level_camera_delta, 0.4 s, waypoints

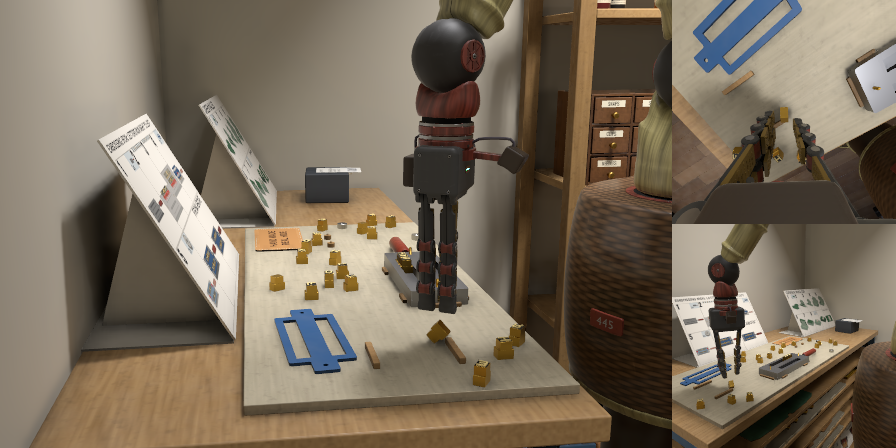R 126 277 843, 0 100 0, 40 0 91, 26. Base. Camera 1197, 0 22 97, 100 1 0

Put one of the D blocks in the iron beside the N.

R479507510483498462500 B500500500
